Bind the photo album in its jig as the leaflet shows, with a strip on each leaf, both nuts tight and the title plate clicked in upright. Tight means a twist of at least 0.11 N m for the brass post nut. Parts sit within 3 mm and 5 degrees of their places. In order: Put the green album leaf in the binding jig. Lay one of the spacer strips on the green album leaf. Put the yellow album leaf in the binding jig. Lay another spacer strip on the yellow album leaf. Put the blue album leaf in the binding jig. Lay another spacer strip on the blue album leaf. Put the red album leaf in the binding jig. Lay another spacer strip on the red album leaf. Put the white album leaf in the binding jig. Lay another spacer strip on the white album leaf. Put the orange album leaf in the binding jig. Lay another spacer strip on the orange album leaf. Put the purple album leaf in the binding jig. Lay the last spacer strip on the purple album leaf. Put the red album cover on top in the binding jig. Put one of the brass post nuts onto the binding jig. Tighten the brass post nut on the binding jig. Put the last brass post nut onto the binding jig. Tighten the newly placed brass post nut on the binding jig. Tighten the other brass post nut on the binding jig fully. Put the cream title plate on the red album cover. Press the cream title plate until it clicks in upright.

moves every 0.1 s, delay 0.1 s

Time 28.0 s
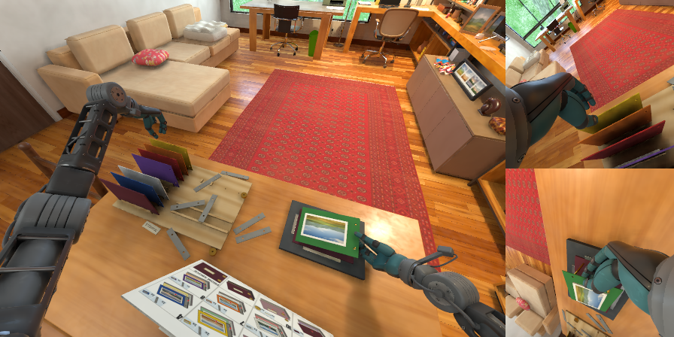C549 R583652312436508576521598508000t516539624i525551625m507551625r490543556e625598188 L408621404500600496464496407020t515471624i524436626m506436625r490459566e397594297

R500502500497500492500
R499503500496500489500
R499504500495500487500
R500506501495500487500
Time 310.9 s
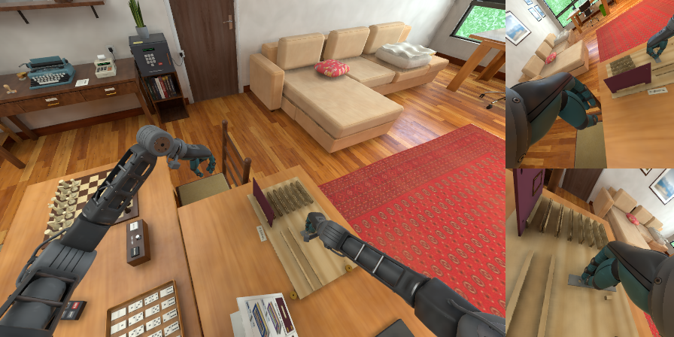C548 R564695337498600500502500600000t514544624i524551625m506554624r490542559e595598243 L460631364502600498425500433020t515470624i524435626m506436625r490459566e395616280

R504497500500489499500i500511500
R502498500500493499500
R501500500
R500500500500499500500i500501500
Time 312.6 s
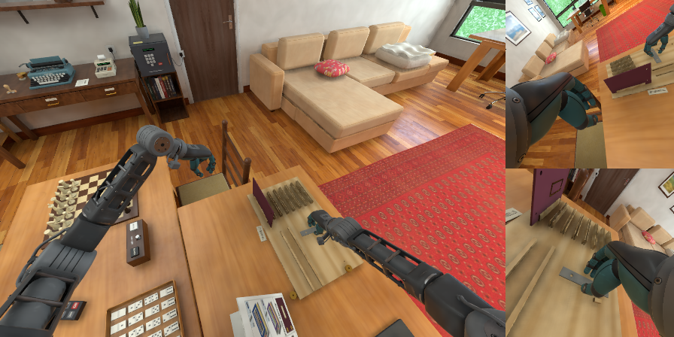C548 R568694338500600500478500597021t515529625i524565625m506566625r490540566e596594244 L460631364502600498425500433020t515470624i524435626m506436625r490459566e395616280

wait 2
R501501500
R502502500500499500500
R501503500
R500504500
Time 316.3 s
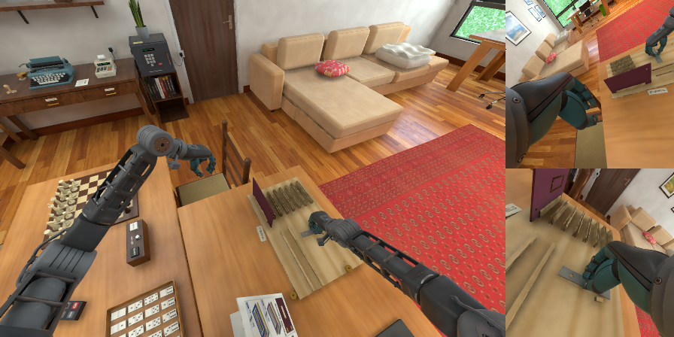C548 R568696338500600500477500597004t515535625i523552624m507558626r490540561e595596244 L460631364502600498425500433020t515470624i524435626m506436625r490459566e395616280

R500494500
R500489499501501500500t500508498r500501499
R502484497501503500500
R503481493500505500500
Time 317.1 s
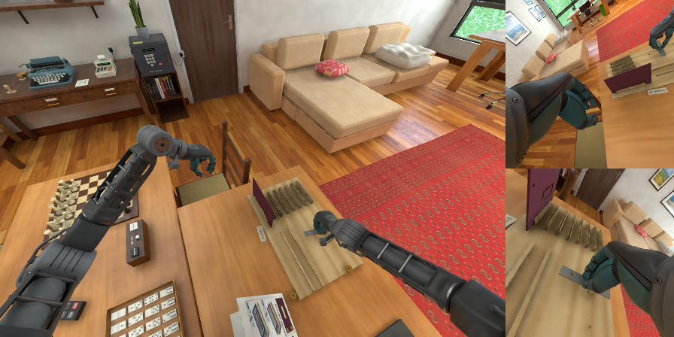C548 R571686332500600500490500599003t515537625i523552624m507559627r490542558e604588239 L460631364502600498425500433020t515470624i524435626m506436625r490459566e395616280

R512483472500520501500 L522510500500504500500
R512483472500520501500 L533514501500505500500
R513484470500520500500 L543519501500507500500
R513485470500520500500 L548521501500508500500
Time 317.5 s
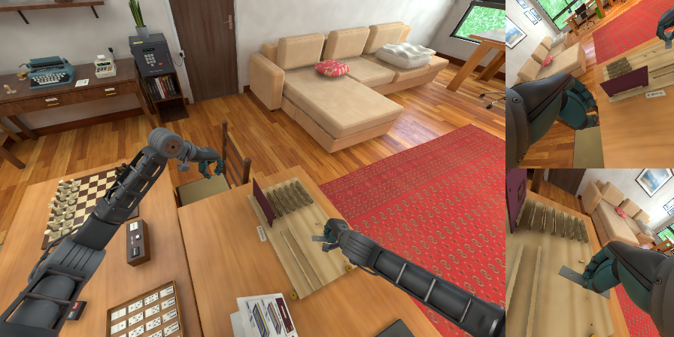C548 R576678321500600500518500598003t515537625i523552624m507559627r490542558e614587228 L469634364502600498422500437020t515470624i524435626m506436625r490459566e400617283

R513487470500520500500 L550522500500509500500
R513488469500520500500 L550521501501509500500
R513488469500520500500 L550521501501508500500
R513488469500520500500 L550521501500508500500
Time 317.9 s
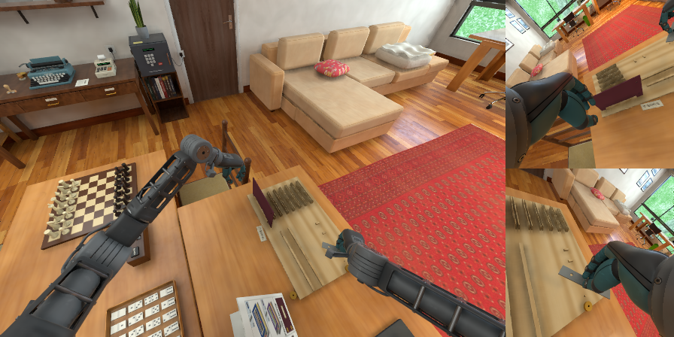C548 R581672308500600501546499589003t515537625i523552624m507559627r490542558e620586219 L489643364502600498415500448020t515470624i524435626m506436625r490459566e414620287

R513489469499520500500 L545520501500508500500
R513490468499520500500 L538516501501507500500
R513491468500519500500 L526511501501504500500
R513492469500519500500 L516507500500502500500
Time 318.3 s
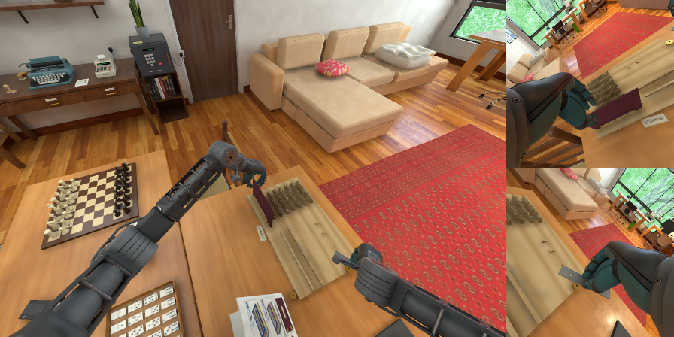C548 R587667295500600501569499572003t515537625i523552624m507559627r490542558e624585211 L509651365501600498409500458020t515470624i524435626m506436625r490459566e428620290

R511493473499517500500 L507504500500501500500
R509495478499514500500
R507496483500511500500
R505497487500508500500
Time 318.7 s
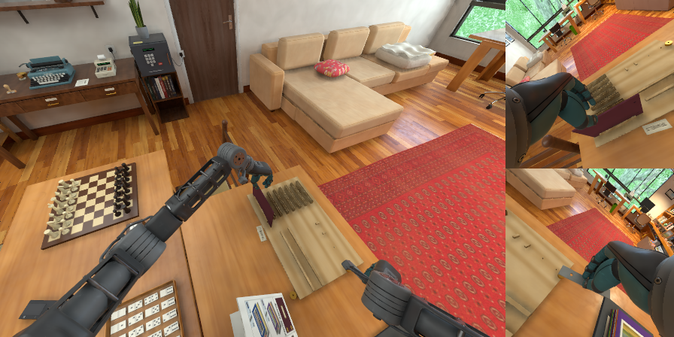C548 R592664283500600501585499553003t515537625i523552624m507559627r490542558e627584205 L513653365501600498408500460020t515470624i524435626m506436625r490459566e432619291

R503498493
R501500498
hold
hold
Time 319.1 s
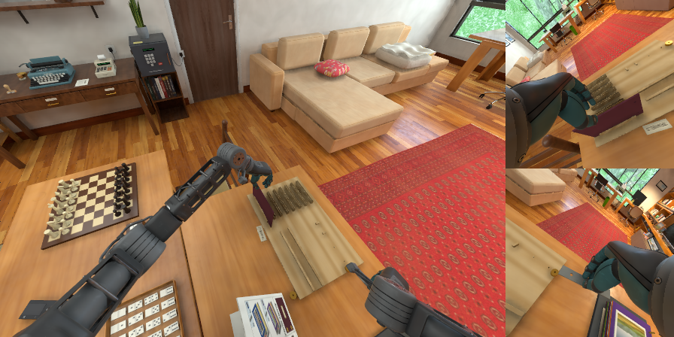C548 R593663280500600501588499547003t515537625i523552624m507559627r490542558e627584203 L513653365501600498409500460020t515470624i524435626m506436625r490459566e432619291

R502499496500503500500
R504498490500506500500
R507497484500510500500
R509497480500512500500
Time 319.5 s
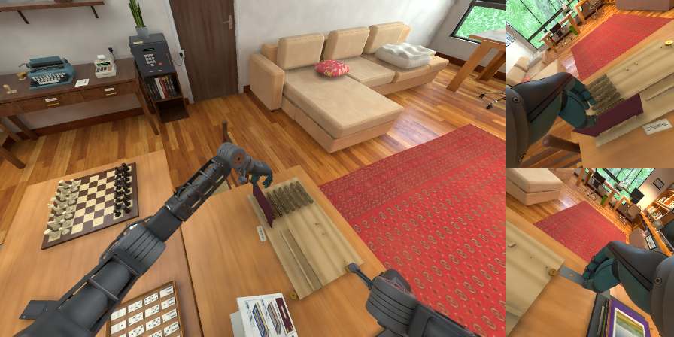C548 R594662278501600501590499543003t515537625i523552624m507559627r490542558e627584202 L513653365501600498409500460020t515470624i524435626m506436625r490459566e432619291

R511496474500516500500
R512496470500518500500
R514496467500520500500
R514497467500520500500
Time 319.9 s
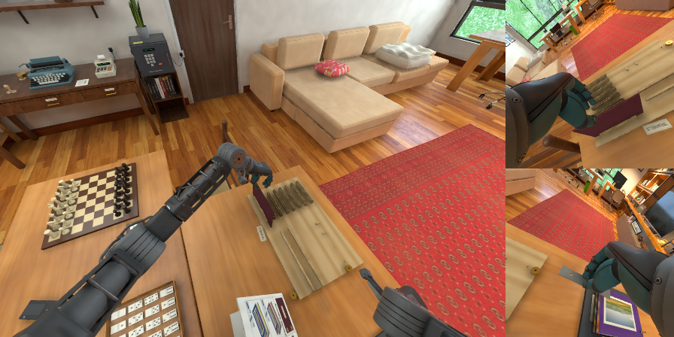C548 R598661268501600501597499523003t515537625i523552624m507559627r490542558e629584196 L513653365501600498409500460020t515470624i524435626m506436625r490459566e432619291

R514498467500520500500
R514499467499520500500
R514499467499520500500
R514500468500520500500
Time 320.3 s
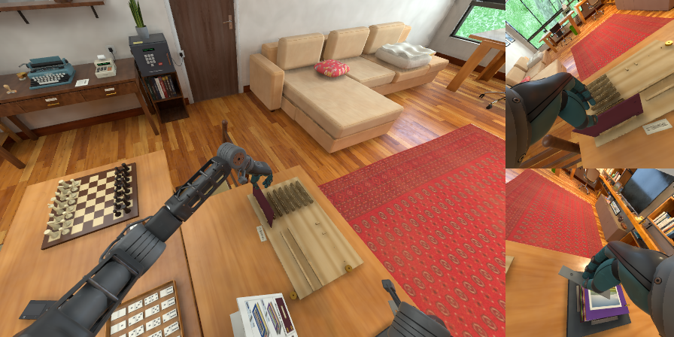C548 R604660254501600501600499493003t515537625i523552624m507559627r490542558e630583187 L513653365501600498409500460020t515470624i524435626m506436625r490459566e432619291

R514501467500520500500
R514502467500520500500
R515502467500520500500
R515503467500520500500
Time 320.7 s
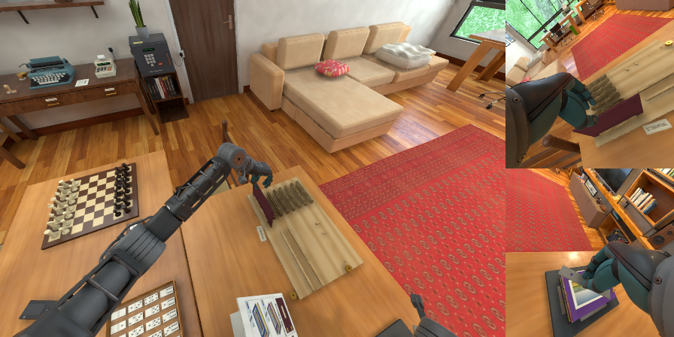C548 R610660240501600501594499465003t515537625i523552624m507559627r490542558e631581177 L513653365501600498409500460020t515470624i524435626m506436625r490459566e432619291

R514504467500520500500
R514505467499519500500
R514506467499519500500
R514507468500520500500
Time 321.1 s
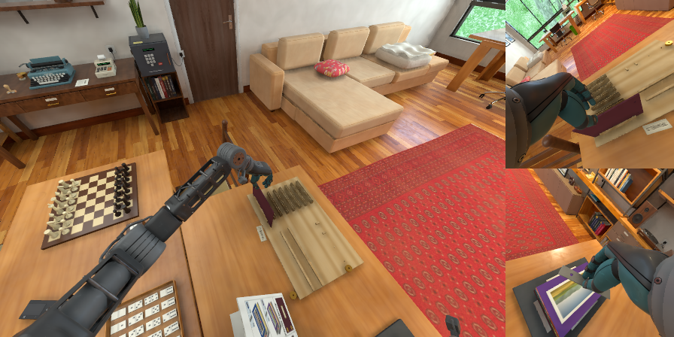C548 R616661226501600500580499440003t515537625i523552624m507559627r490542558e630578167 L513653365501600498409500460020t515470624i524435626m506436625r490459566e432619291

R514509468500520500500
R514510468500520500500
R512512471500518500500
R511513474500516500500
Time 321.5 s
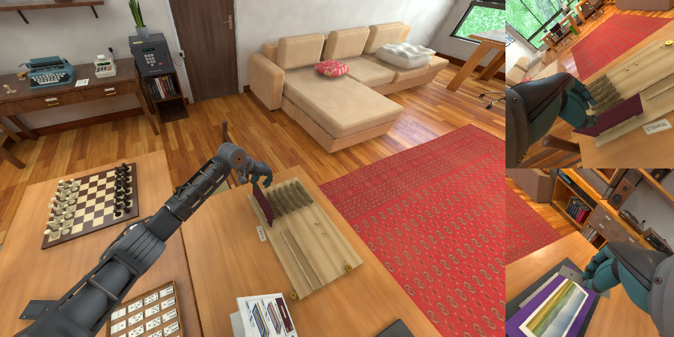C548 R622665213501600500559499419003t515537625i523552624m507559627r490542558e628575158 L513653365501600498409500460020t515470624i524435626m506436625r490459566e432619291

R508515480500512500500
R506515486500509500500
R503512494
R501508499
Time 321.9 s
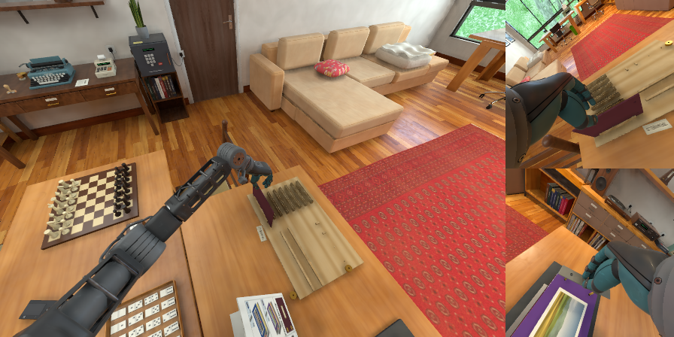C548 R625671204501600500543499410003t515537625i523552624m507559627r490542558e627574155 L513653365501600498409500460020t515470624i524435626m506436625r490459566e432619291

hold
R500501500
hold
hold
R500501500500501500500
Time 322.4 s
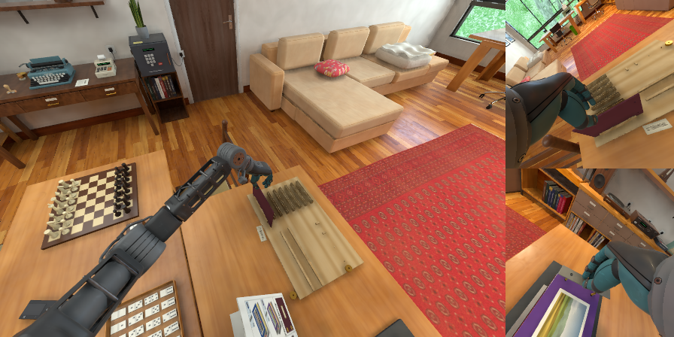C548 R626673203501600500542499409003t515537625i523552624m507559627r490542558e627574156 L513653365501600498409500460020t515470624i524435626m506436625r490459566e432619291

R501502499500503501500
R501504498500504501500
R501506498500505501500
R500508498499505501500
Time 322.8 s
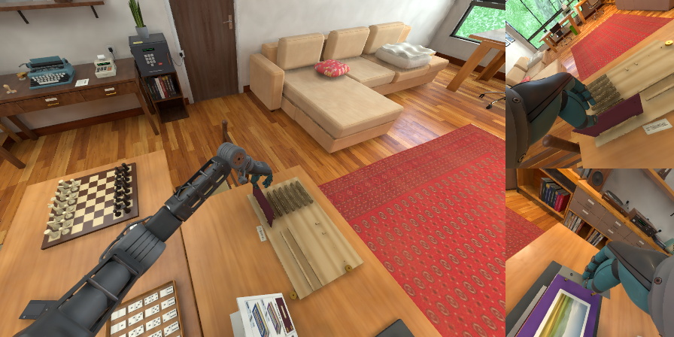C548 R626674203500600500539500408003t515537625i523552624m507559627r490542558e627575156 L513653365501600498409500460020t515470624i524435626m506436625r490459566e432619291

R501508498499504501500
R500507499
R500504500
hold
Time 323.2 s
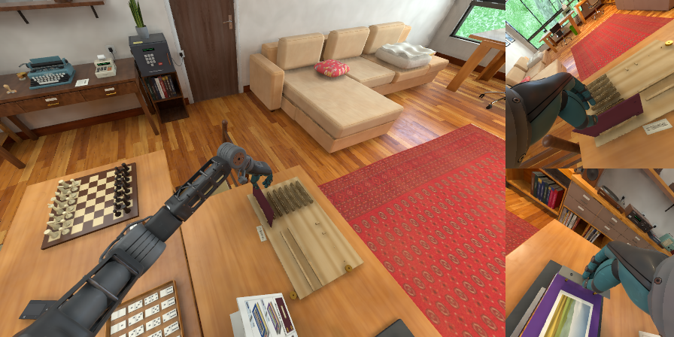C548 R626677202499600499534499406003t515537625i523552624m507559627r490542558e628576157 L513653365501600498409500460020t515470624i524435626m506436625r490459566e432619291

R500501500
hold
hold
hold
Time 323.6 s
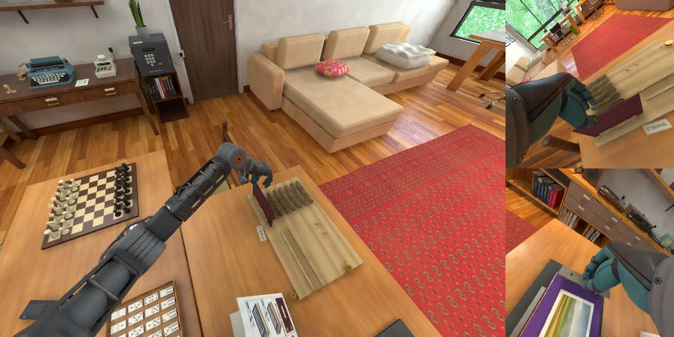C548 R626678202499600499534499406003t515537625i523552624m507559627r490542558e628576158 L513653365501600498409500460020t515470624i524435626m506436625r490459566e432619291

hold
R500501501
R500503501500501500500
R500504501
R500505500
R500505500
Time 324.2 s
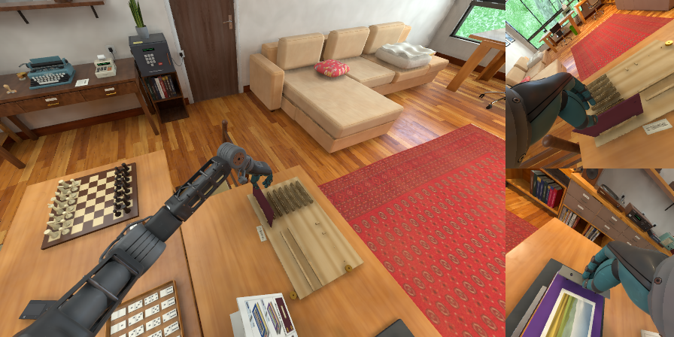C548 R626679203499600499533499406003t515537625i523552624m507559627r490542558e628576159 L513653365501600498409500460020t515470624i524435626m506436625r490459566e432619291

R500505500
R500505500
hold
hold
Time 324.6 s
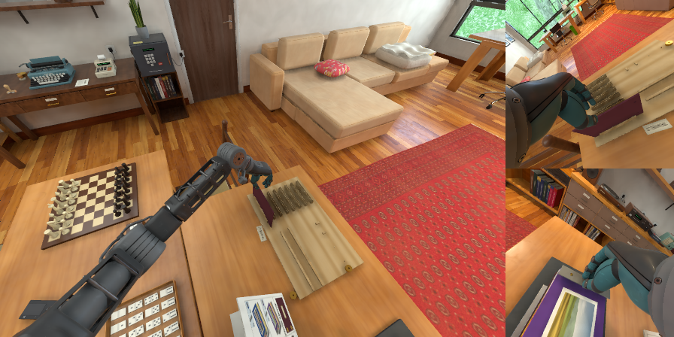C548 R626681203499600499533499406003t515537625i523552624m507559627r490542558e628577160 L513653365501600498409500460020t515470624i524435626m506436625r490459566e432619291

R500500500
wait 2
R500501500
R500503500
R500504500
R500505500
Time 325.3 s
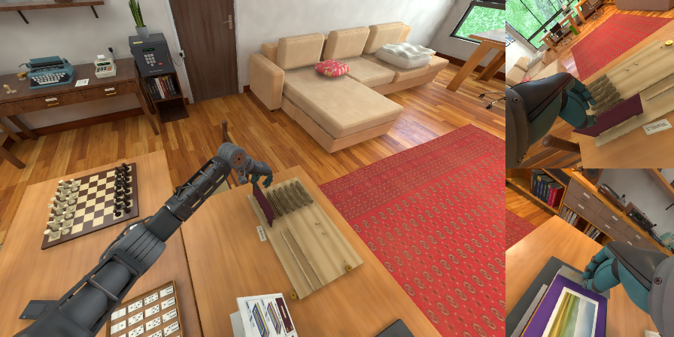C548 R626682203499600499533499406003t515537625i523552624m507559627r490542558e628578160 L513653365501600498409500460020t515470624i524435626m506436625r490459566e432619291

R500504500
R500503500
Rt500504498i500503501m499496497r500500502
Rt500498499i500508501m499501498r500499505
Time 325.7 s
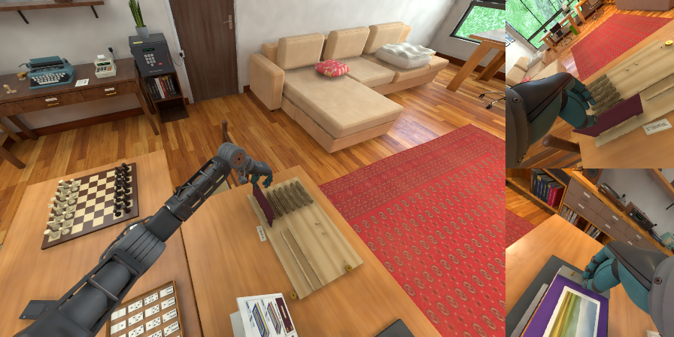C548 R626684203499600499533499406003t515537625i523552624m507559627r490542559e629578161 L513653365501600498409500460020t515470624i524435626m506436625r490459566e432619291

Rt500494499i500510501m500504498r500499506
Rt500494500i500509501m500505499r500499505
Rm500504500r500500503
Ri500502500
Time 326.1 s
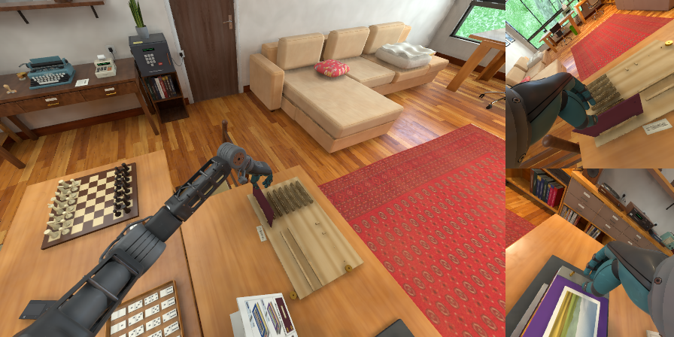C548 R626684203499600499533499406016t515532624i523563625m506563625r490540565e629578161 L513653365501600498409500460020t515470624i524435626m506436625r490459566e432619291

R500498500r500500501
R500496500
R500491500
R500486500
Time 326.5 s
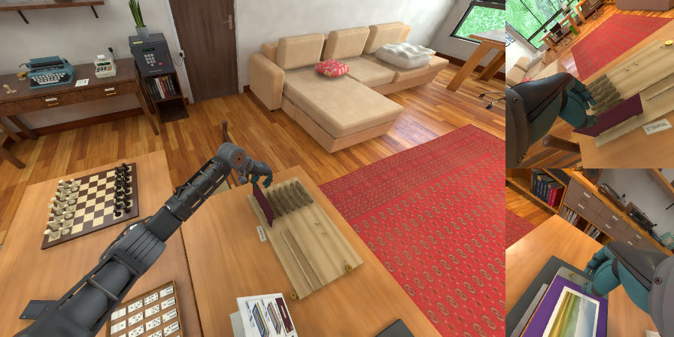C548 R626682203499600499533499406018t515530624i523563625m506564625r490540566e629578161 L513653365501600498409500460020t515470624i524435626m506436625r490459566e432619291

R500480500
R500478500
R500481500
R500487500
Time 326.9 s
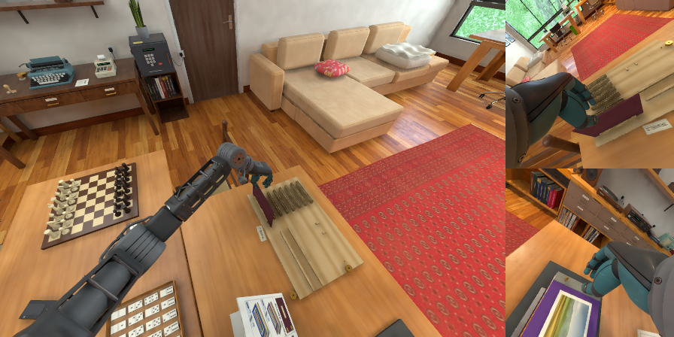C548 R626674203499600499533499406018t515530624i523563625m506564625r490540566e628575157 L513653365501600498409500460020t515470624i524435626m506436625r490459566e432619291

hold
R500498500
hold
hold
L501505500
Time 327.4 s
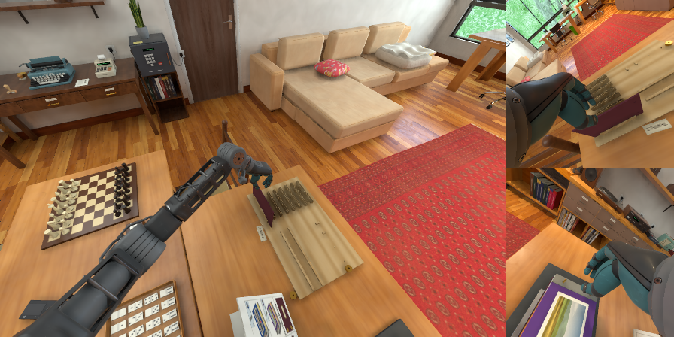C548 R626672203499600499533499406018t515530624i523563625m506564625r490540566e627574155 L513653365501600498409500460020t515470624i524435626m506436625r490459566e432619291

L501511500
L501518500
L501522499
L501522499
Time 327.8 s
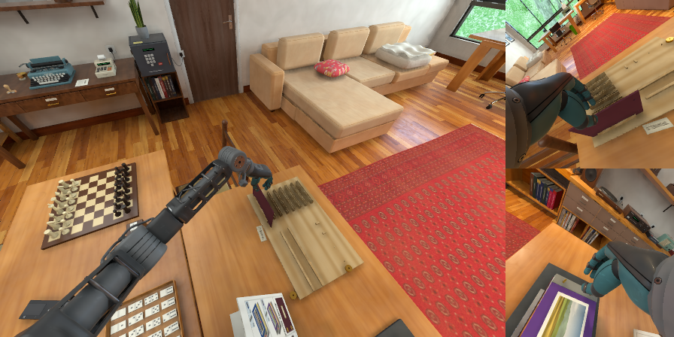C548 R626672203499600499533499406018t515530624i523563625m506564625r490540566e627574155 L513658365501600498409500460020t515470624i524435626m506436625r490459566e433620290

L501519499t500496501i500506500m500505500
L501513500
L500509500t500496500i500506500m500505500
Lt500494500i500506500m500505500
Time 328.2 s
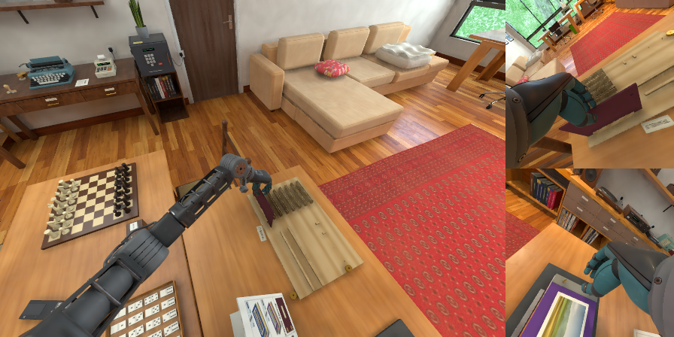C548 R626672203499600499533499406018t515530624i523563625m506564625r490540566e627574155 L514665365501600498409500459012t515467625i524440626m506440625r490459566e434622288

Lt500494500i500506500m500505500
L500500500t500495500i500506500m500505500
Lt500495500i499505500m500505500
Lt500496499i499503499m500501499
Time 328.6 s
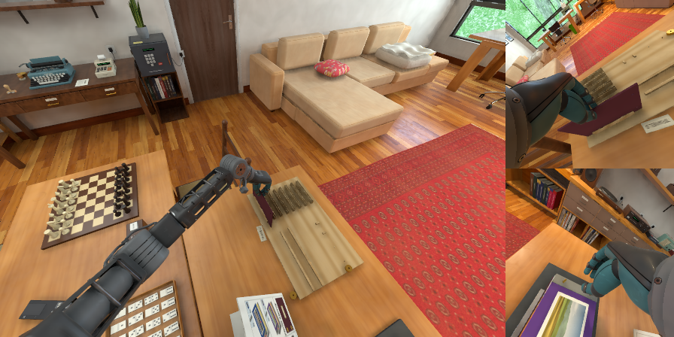C548 R626672203499600499533499406018t515530624i523563625m506564625r490540566e627574155 L514666365501600498409500459002t515463625i524446626m506446626r490459566e434622288

Lt501489496i498505497m500503497r500500498
Lt502482493i498508496m499506496r500500497
Lt502481493i498508496
Rt500498500i500502500m500502500 Lt502482493i498510496m499508497r500500497
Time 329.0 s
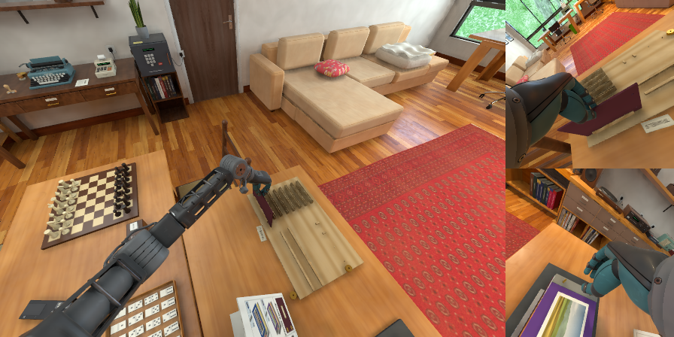C548 R626672203499600499533499406018t515530624i523563625m506564625r490540566e627574155 L514666365501600498409500459000t515461624i524447626m506446625r490459563e434622288

R502496503501501501500 L500497501r500500497
R504491507502503503500 L500494501
R508482513503506505500 L500487500r500500497
R511474518504508508500 L500480500
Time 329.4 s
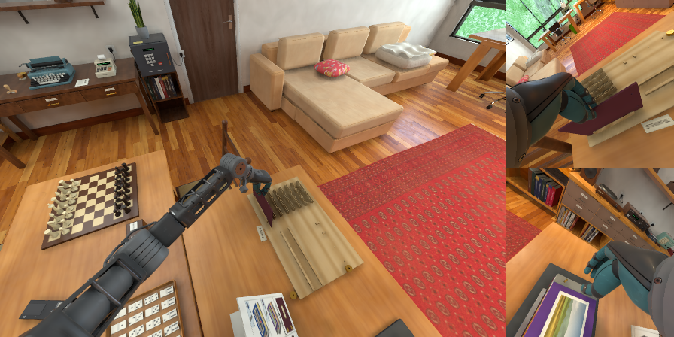C548 R627669205496600501531502405022t515528624i523565625m506566625r490540566e627573155 L514664365501600498409500460000t515461624i524447626m506446625r490459560e434622288

R513466524505511510500 L500470501
R514462529506512512500 L501462501r500499498
R513461532507513513500 L500455502
R512462533507513513500 L500453501
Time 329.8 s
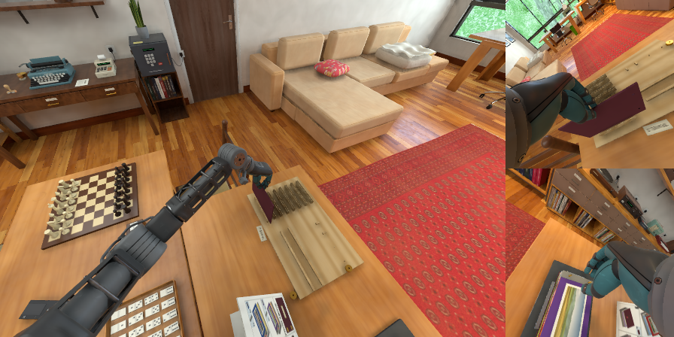C548 R632655215482598510514513402022t515528624i523565625m506566625r490540566e627571154 L514651365501600498409501460000t515460624i524447626m506446625r490459558e433619290

R509464534507513512500 L503455498499500499500r500499499
R506465536507513512500 L507462494
R503467538507513513500 L515475487498499497500
R500470539506513513500 L524487480498498496500
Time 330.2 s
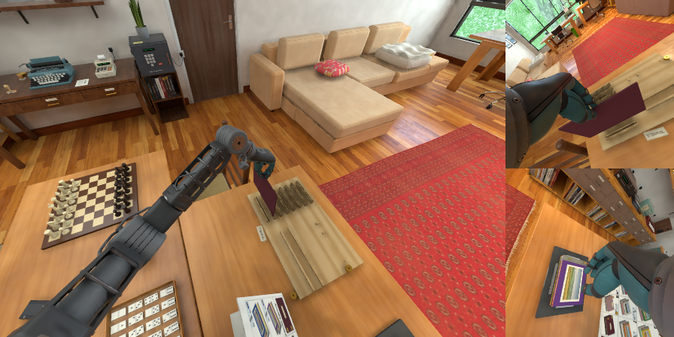C548 R634639231468592524492523403022t515528624i523565625m506566625r490540566e628572159 L515634363502600498409501460000t515460624i524447626m506446625r490458556e433614294

R495474540506513513500e505499524 L532501473497497495500e504505497
R491478540507513512500 L537508468497496494500e510516489
R485483542507513512500 L538512466497496493500
R480491540507513513500 L540513464496496493500
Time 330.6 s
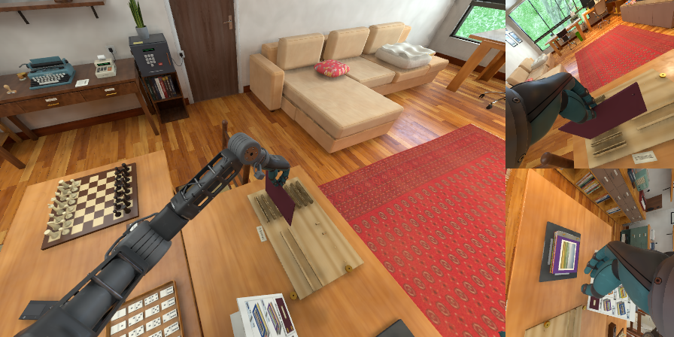C548 R631628248458582540469528409022t515528624i523565625m506566625r490540566e631572168 L529634352510599494411507455000t515460624i524447626m506446625r490458556e436617292

R475498539507513513500 L539512466496496493500
R470505537507513512500 L539512466497497493500
R466512532507513512500 L539513465497497493500e509509490
R464518528507513513500 L539512465497496493500e504503496
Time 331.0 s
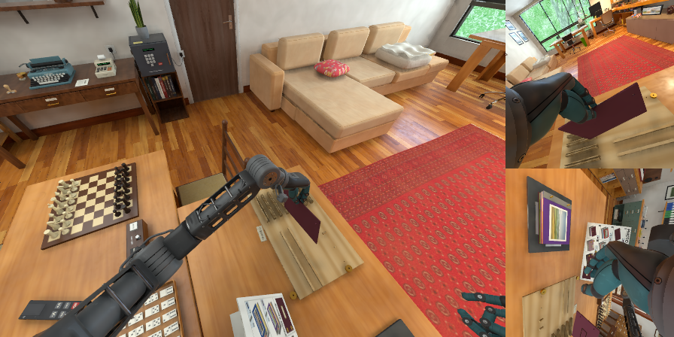C548 R620627265454570555448529420022t515528624i523565625m506566625r490540566e631574176 L546639337520597490414513450000t515460624i524447626m506446625r490458556e443625285

R462524524507513513500 L538512466497496493500e502498501
R461527520507513512500 L537512466496496493500e506500499
R465527515507512511500 L534511470497497494500e511504494
R470525510506510509500 L529509474497498495500
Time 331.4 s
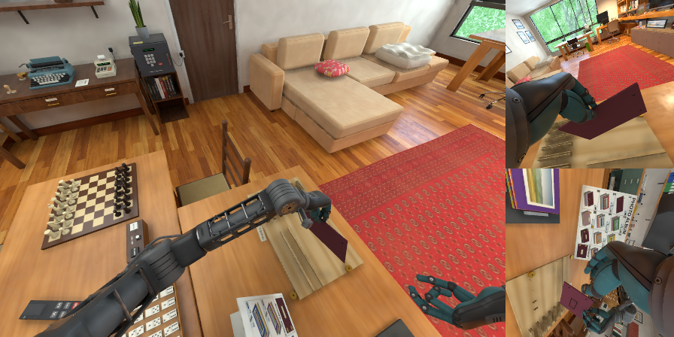C548 R604636276454555569429524434022t515528624i523565625m506566625r490540566e631577176 L562644322530594486419518444000t515460624i524447626m506446625r490458556e445626284

R479519506504507506500 L521506482498498496500
R487512503503504504500 L512504489
R494506502 L505502495500499499500
hold
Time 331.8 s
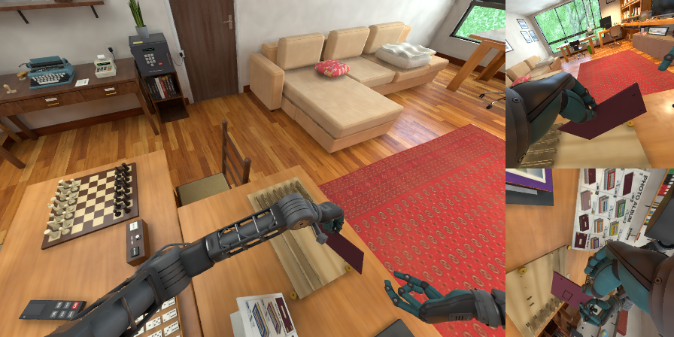C548 R597643279456548576421521442022t515528624i523565625m506566625r490540566e631580176 L570646316534593485421520442000t515460624i524447626m506446625r490458556e450628280

R500500500500500500500
hold
hold
hold
R497503502500500501500
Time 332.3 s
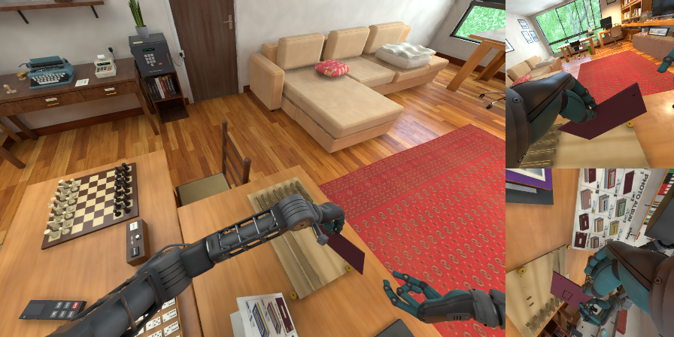C548 R597643279456548576421521442022t515528624i523565625m506566625r490540566e631580176 L570646315535593485421520441000t515460624i524447626m506446625r490458556e450629280

R494507506499501502500 Lt502483494i497511496r499499499
R490513512498502503500
R486517516497502504500e499508521
R485519518497502504500
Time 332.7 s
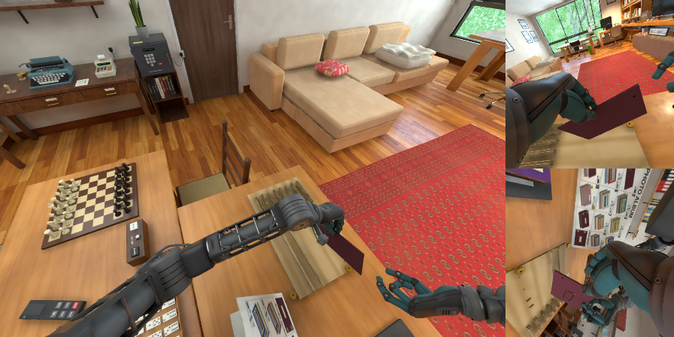C548 R594647282456548576420517443022t515528624i523565625m506566625r490540566e631582179 L570646316535593485421520441000t515461625i524448626m506446625r489457556e450629280

R486517518498502503500
R489514515499501502500
R491510512t500506500i500496500m500496500
R495506510
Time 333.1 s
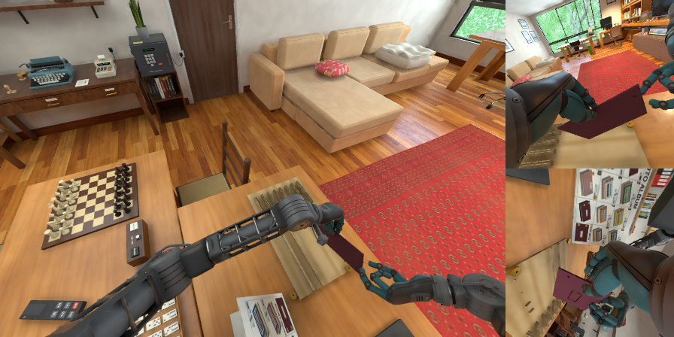C548 R588654289455548575418512444022t515528624i523565625m506566625r490540566e630586188 L570647316535593485421520441000t515461625i524448626m506446625r489457555e450629280

R496503507i500496500m500496500
Rt500505500i500495500m500495500
Rt500504500
Rt500504500i500495500m500495500
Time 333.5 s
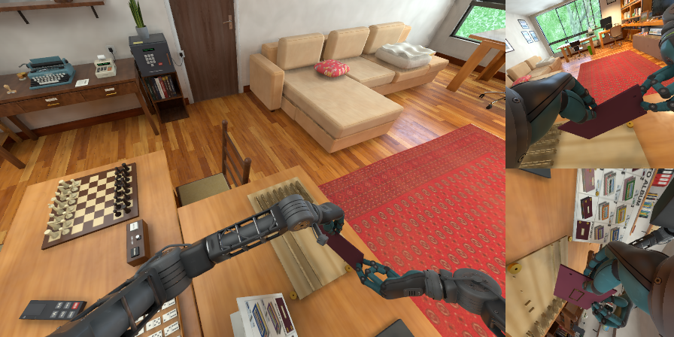C548 R587655291455548576418512444009t515535624i523560625m506560625r490540566e629588191 L570646316535593485421520441000t515461625i524448626m506446625r489457555e450629280

Rt500505500i500495500m500495500
Ri500495500m500495500
Rt500505500i500495500m500495500
Rt500506498i499497499m500497499
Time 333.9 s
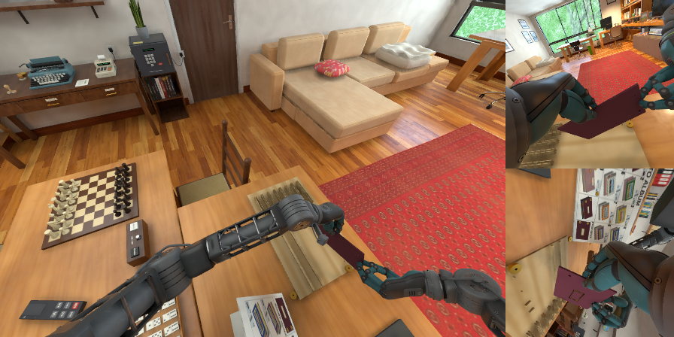C548 R587655291455548576418512444001t515538625i524555626m506555626r490540566e629588191 L570646316535593485421520441000t515461625i524448626m506447625r489457555e450629280

Rt502517493i498493497m499493496r500500497
Rt503527487i497488494m499489493 Lt502487495i497508496m500506497
Rt504528486i497487494m499487492r500500497 Lt501495499i499503499m500502499
Ri497486494r500500497 Lt500501500i500499500m500499500
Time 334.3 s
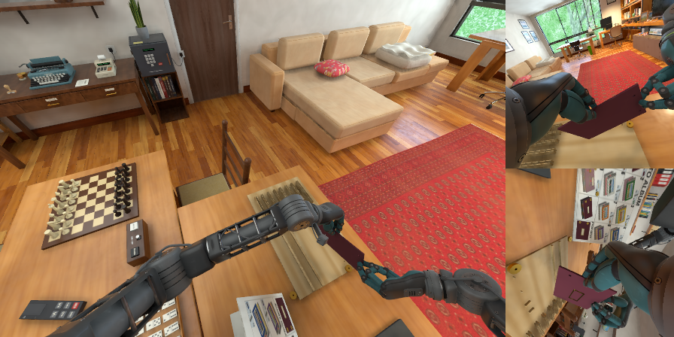C548 R587655291455548576418512444000t515541624i523554625m506554625r490540564e629588191 L570646316535593485421520441000t515461625i524447626m506446625r489457555e450629280

Rt503527487m499486493r500500497 Lt500503500i501497500m500497500
Rr500500497 Lt500505500i500494501m500495500
Rr500500497 Lt500510499i501487500m500489499r500502504
Lt500508500i499490500m500492500r501503506
